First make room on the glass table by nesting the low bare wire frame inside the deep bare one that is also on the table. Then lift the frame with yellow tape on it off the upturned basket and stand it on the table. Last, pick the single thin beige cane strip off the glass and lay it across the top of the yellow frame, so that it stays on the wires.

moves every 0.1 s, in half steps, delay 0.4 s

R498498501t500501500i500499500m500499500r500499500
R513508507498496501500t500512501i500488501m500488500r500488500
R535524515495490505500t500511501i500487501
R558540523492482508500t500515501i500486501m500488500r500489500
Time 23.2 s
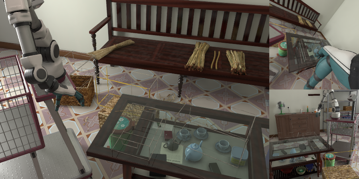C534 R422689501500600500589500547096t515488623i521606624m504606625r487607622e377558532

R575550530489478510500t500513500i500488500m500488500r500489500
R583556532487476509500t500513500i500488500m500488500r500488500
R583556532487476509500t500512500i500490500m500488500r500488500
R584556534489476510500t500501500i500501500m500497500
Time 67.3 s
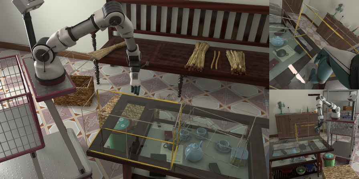C534 R503743601500600506501506400008t517528605i519559605m507544573r490540565e476610585

R489586541499494498500
R491580533497494497500
R495568519496496499500
R496562509496498499500
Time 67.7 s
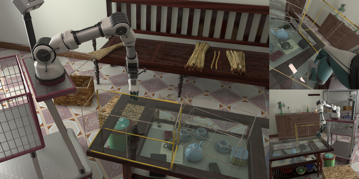C534 R500762612499600504505504400008t518530607i518564608m507544574r490540566e480628596

R497554503496500499500
R497538503496500499500
R498516499
hold
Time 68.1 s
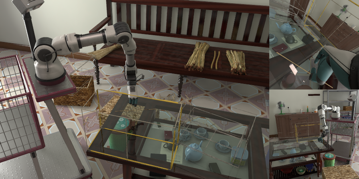C534 R499777618500600502508502400008t518530607i518564608m507544574r490540566e481640603

hold
hold
R500498500
R499502502
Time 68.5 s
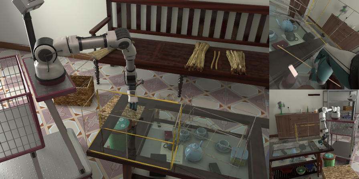C534 R499786618500600499508499400008t518530607i518564608m507544574r490540566e481649606

R499506502
R500506500
R500506500502500499500
R498506499
R498506501
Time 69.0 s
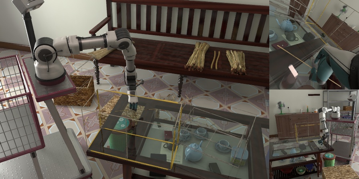C534 R499786618500600499509499400008t518530607i518564608m507544574r490540566e481650606

R498506501
R499506502
R500506500
R498496499
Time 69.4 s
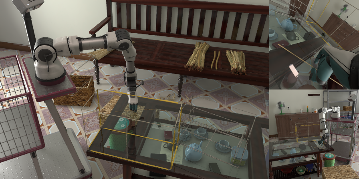C534 R499788618500600500508500400008t518530607i518564608m507544574r490540566e481651606

Ri500500501
hold
hold
hold
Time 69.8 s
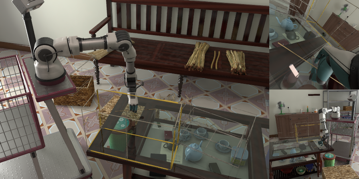C534 R500790618501600500508500400008t517530606i518563607m507544574r490540566e481652607

R499498502
Rt500502500i500498500
Rt500505500i500495500
hold
Ri501495501
Rt500502500i501495501
Ri501495500
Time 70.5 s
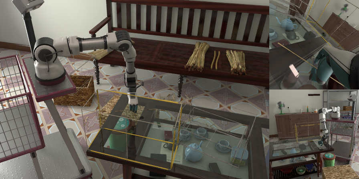C534 R500790618500600500508500400007t518531607i518563608m507544574r490540566e481652607

Rt500497500i500495500
Rt500498499i500499499
Rt500502499i500498499m500500498r500500498
Rt500505498i500497498m500500497r500500497
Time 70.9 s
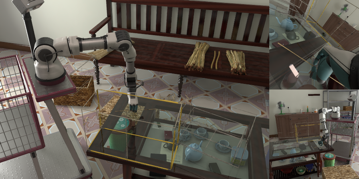C534 R500789618501600500508500400000t518536607i519556608m507544574r490540566e481652607

Rm500500497
Ri500498499m500500497r500500497
R498498499t500502499i500498500m500500497r500500497
R498500499m500500497
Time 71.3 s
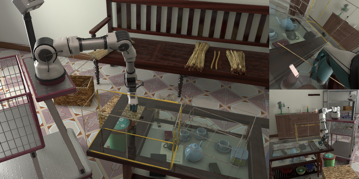C534 R500790618500600501508500400000t518536606i519552607m507544573r490540565e481652607

Rt500503499m500500497r500500497
Rm500500497
Rm500500497r500501498
Rm500500497r500501498
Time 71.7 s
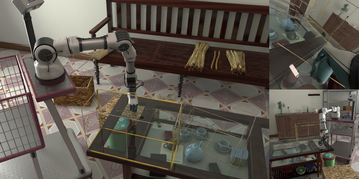C534 R500790618501600501508500400000t517537605i519551606m507544569r490540561e481652607

hold
hold
R498488501m500501500r500501499
R498480501
R500474500t501503499i501497499
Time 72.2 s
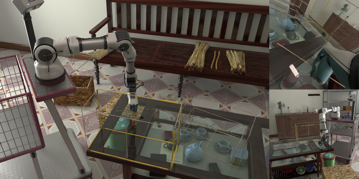C534 R500790618501600501508501400000t517537606i519551606m507544565r490541558e481652606

R498472499
R498458499
R498466499502500501500t500503499
Ri500497499
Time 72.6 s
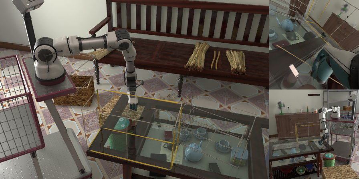C534 R499787618500600501508501400000t517539605i519551607m507545565r490542557e481650606

hold
hold
R498500501t501502499i500500499m500500501r500500501
R498504501498498499500t500497500i499506500m499499505r500499505
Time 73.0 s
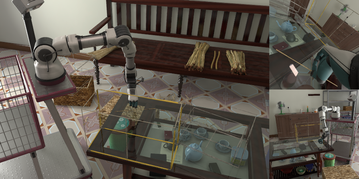C534 R499781618500600502509502400000t518539605i520550607m507545565r490542557e481644605

R498508501t500493501i498512501m499500506
R499508502498496499500t500492501i498512501m499500506r500499506
R499508502m500500502r500499505
R497508503m500500502
R497508503500498500500m500500502
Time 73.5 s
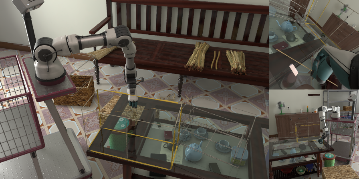C534 R499782618500600501509501400000t518539606i520551607m507544566r490542558e481645605

R498506501
R498506499
R498506499m500499501
R499506502
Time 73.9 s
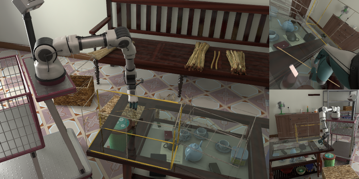C534 R499785618500600500511500401008t518531606i518563608m506544572r490540566e481648607

R499506502
R498506499
R498506499
R498506499
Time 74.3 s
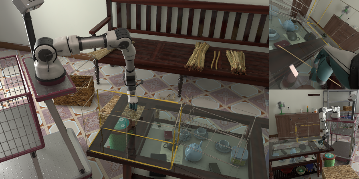C534 R499787618500600500512500401008t518531607i518564608m506544574r490540566e481649607

R498506499
R498506499
R498496499
R499496502
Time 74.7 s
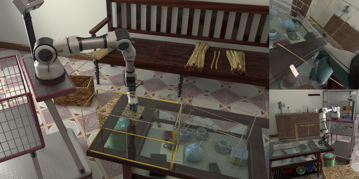C534 R499789618500600500512500401008t518531607i518564608m506543574r490540566e481651607

hold
hold
hold
hold
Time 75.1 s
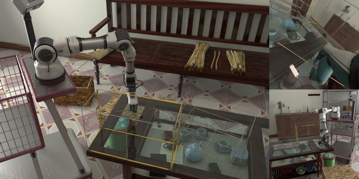C534 R499789618500600500512500401008t518531606i518563608m506543574r490540566e481652607

Rt500503500i500497500
Rt500505500i501495500
hold
Ri501495500
Ri500495500
Rt500501500i500495500
Rt500497500i500495500
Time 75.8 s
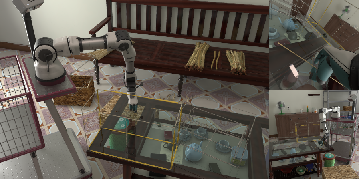C534 R499790618500600500512500401003t518534606i518560608m506543574r490540566e481652608

Ri501495500
Rt500501499i500498499
Rt500505498i500498498m500500497r500500497
Rt500506498
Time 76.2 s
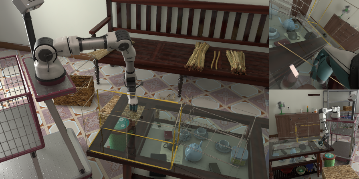C534 R499789618500600500512500401000t518536607i519555608m506543574r490540566e481652608

Ri500498499m500500497r500500497
Rm500500497r500500497
Rm500500497r500500497
Rt500503499m500500497
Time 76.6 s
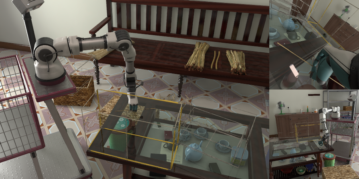C534 R499790619500600500512500401000t518537605i519551606m506543572r490540564e481652608

Ri500498499m500500497r500500497
R498492499m500500497r500501498
R498486499m500501498
R498480499t500503499i500498500m500501498r500501499
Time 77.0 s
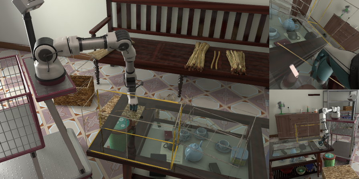C534 R499790618500600500512500401000t518538606i519551606m506543569r490540561e481652607

R498480501r499501499
R498480501
Rt501503499i501497499
R500494500
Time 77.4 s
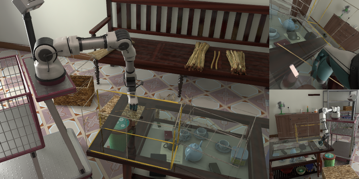C534 R499788618500600500512500401000t517539605i519551606m506543566r490541558e481651607

hold
hold
R498500501t500501499i499500499m500500502r501500502
R498502501t500497500i499506500m500500506r501499505
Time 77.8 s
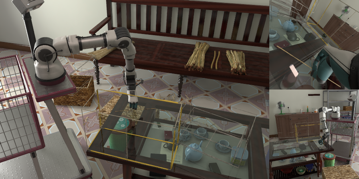C534 R499785618500600500512500401000t517539606i520550607m506544564r489542557e481648607

R498504501t500494501i499510501m500499509r500500506
R499504502i499509501r500499506
R499504502r500499504
R499504502m500500502
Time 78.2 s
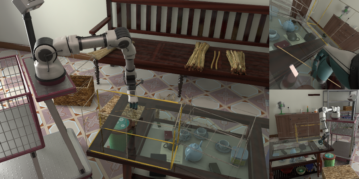C534 R499786618500600500512500401000t518539606i520550607m506544565r490542558e481648607

R499504502
R498504499
R498502499
R498502499
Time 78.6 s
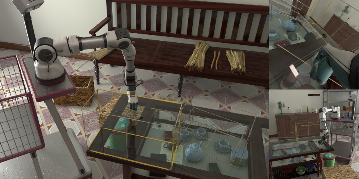C534 R499787619500600500512500401003t518533607i518560608m506543574r490541565e481650607

R498504501
R498504501
R500504500
R498496499
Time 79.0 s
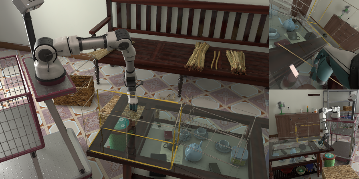C534 R499789619500600500512500401004t518533607i518561608m506543574r490540566e481651608

Ri499501501
hold
R500498500
hold
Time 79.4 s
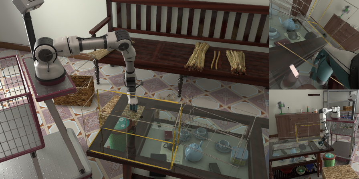C534 R499790619500600500512500401003t518533606i518560607m506543574r490540566e481652608

hold
hold
Ri500501500
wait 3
R498500499
hold
hold
Rt500505500i500496501
hold
